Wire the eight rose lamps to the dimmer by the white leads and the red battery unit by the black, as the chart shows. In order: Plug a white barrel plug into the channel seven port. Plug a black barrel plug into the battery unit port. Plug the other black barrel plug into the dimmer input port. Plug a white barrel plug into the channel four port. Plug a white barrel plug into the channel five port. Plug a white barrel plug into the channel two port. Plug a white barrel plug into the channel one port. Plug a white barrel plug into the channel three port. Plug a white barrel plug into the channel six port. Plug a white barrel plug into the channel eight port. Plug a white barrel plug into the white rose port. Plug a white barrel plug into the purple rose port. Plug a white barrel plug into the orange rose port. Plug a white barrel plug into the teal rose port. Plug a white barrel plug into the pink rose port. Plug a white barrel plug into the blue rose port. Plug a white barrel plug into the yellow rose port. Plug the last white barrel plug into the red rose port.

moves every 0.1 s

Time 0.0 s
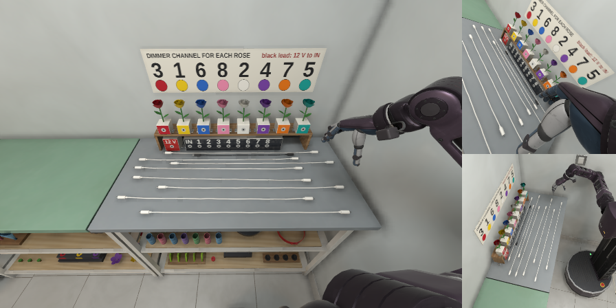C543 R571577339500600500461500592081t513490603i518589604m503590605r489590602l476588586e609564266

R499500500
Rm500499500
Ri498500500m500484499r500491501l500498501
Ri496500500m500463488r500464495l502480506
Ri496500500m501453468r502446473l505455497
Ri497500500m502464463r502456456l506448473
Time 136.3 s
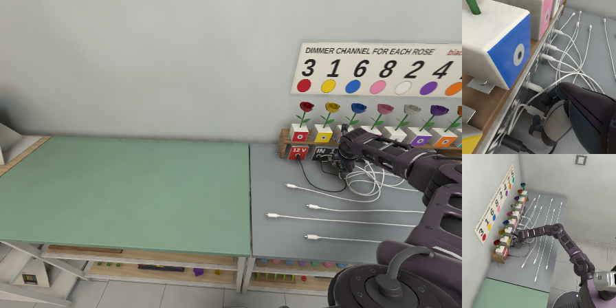C543 R602630376468583546590542487002t515528590i515548592m506537553r491536547l481535542e597563295

R498499501t501510495i502489494
Rt501511494i501488493
hold
Rt501511495
hold
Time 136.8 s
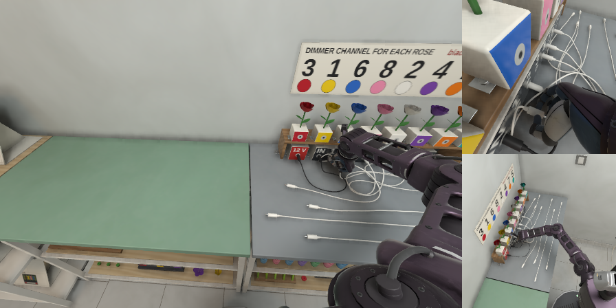C543 R602630376468583546590542487001t514529590i518547592m506537553r491536547l481535542e597563295

hold
Rt502510495i499490494
Rt502509496i499490495
hold
Ri499491495
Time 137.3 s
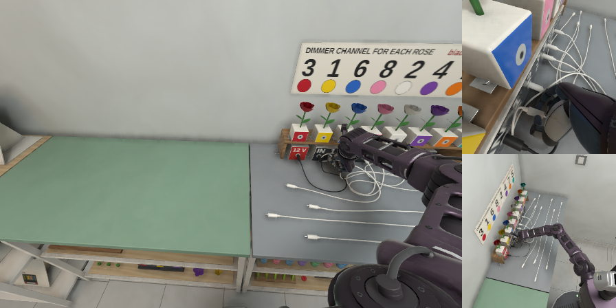C543 R601630377468583546590542487001t513529590i518547592m506537553r491536547l481535542e597563294

Rt502508496
Rt502506497i499493496
Rt502505498i501494497
Rt502504499i501495498
R499501501499502500500m500500501r500500501l501499501
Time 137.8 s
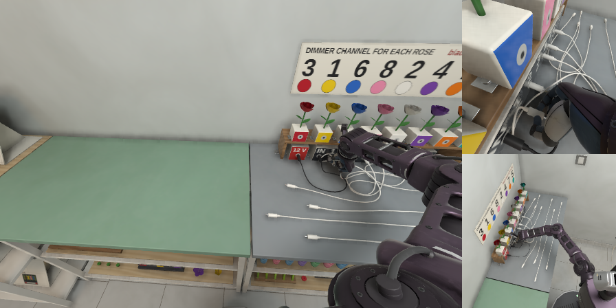C543 R601630377468583546590542488002t513528590i516547592m506537553r491536547l481535542e597563294

R499502503498504500500m500500502l501499502
R499502504498503500500r500499502
R498501504
R499500504t502505498m500500501
R499499504t502506498i501494497
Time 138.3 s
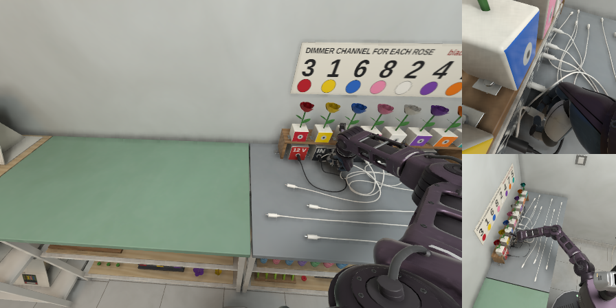C543 R601631378469584545589542483002t513528591i515547593m506537555r492535549l482534544e595565297

R499499504m499500500r500501499
R499498504500500500500t502507497i501493496m500500499l500501499
Rm500500498r500501498
R500497503
Rl500500499
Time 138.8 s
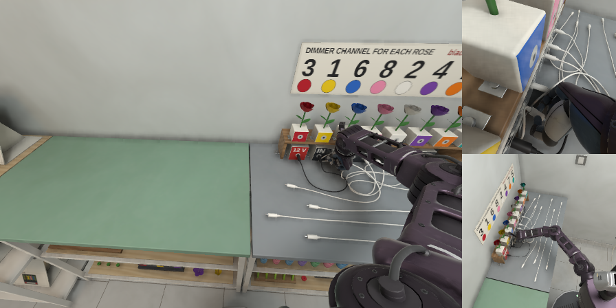C543 R601630379469584545589542483002t513528590i515548593m506537554r492536548l482535543e595566298

Rt502506498
hold
hold
hold
hold
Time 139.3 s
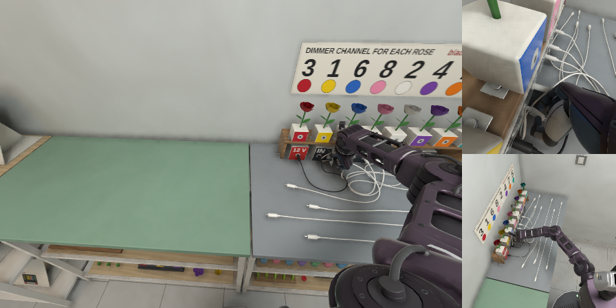C543 R602630380469584545589542483002t512528590i515548593m506537553r492536547l481535543e594566298

hold
hold
Rt503505498l501500501
Ri501494496m500500501
hold
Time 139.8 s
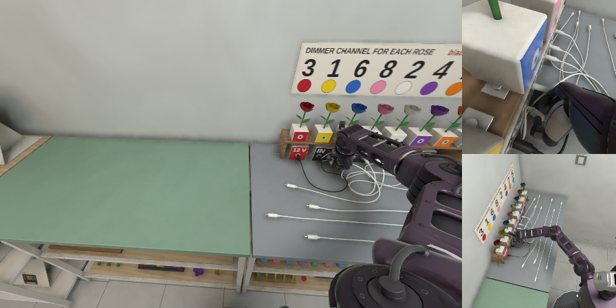C543 R602630380469584545589542483002t512528590i515547593m506537553r492536547l482535543e594566298

Rt502506498i501493496
Rt503507497
Ri502492496m500501499
Rl500500499
hold
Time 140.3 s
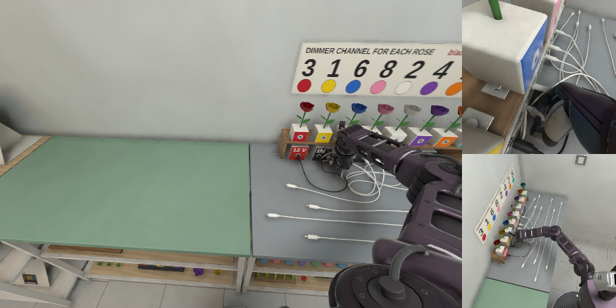C543 R602630380469584545589542483003t513528590i516547593m506538553r492536547l482535543e594566298

hold
hold
Rt502506498i500494496
hold
Rl500500501
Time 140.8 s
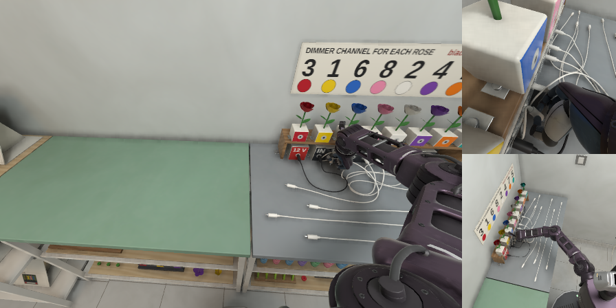C543 R602630380469584545589542483003t513528591i516547593m506538553r492536547l482535543e594566298

Rt503511495i502489493m500499502r500499501
R499498499t504519490i504482487r500499502l500499502
Rt505524484i505478481m500499501r500500501l501500501
Ri506478481m500500499r500501499
R499499502t506524484i506477480l500501499
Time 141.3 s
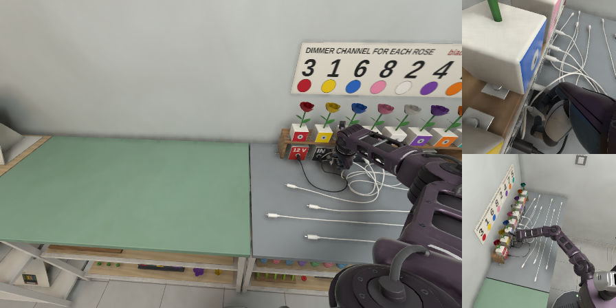C543 R602630380469584545589542483000t512529590i516547593m506537554r492536548l482535544e595566298

R498499504t506521486i505479482
R497500506t506522486i505478481l500500499
R497499507t507523485
R498499508
R499500509m500501499
